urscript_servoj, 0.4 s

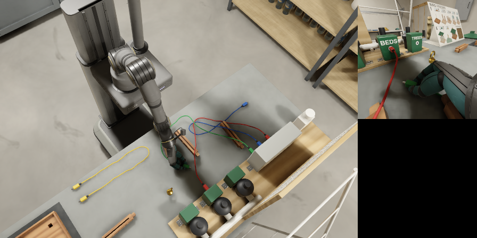R joints 12 43 8 127 14 -46 50, 529 -31 13, 60 38 -71, 53 -85 0, 3, tips 13 27 105, 13 50 106, 5 37 62. Torso joints 564. Base. Camera 804 -352 1350, -32 30 -90, 63 78 4
servoj([0.2015, 0.7473, 0.1357, 2.2109, 0.2490, -0.8028, 0.8664])
rq_move(245)
set_thumb([0.013, 0.027, 0.105])
set_index([0.013, 0.050, 0.106])
set_middle([0.005, 0.037, 0.062])
set_torso([0.564])
set_base([0.000, 0.000, 0.0000])

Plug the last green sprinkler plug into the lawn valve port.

servoj([0.1366, 0.5531, 0.1319, 2.2576, 0.4602, -0.6817, 0.7760])
rq_move(255)
set_thumb([0.014, 0.044, 0.100])
set_index([0.016, 0.035, 0.101])
set_middle([0.005, 0.037, 0.058])
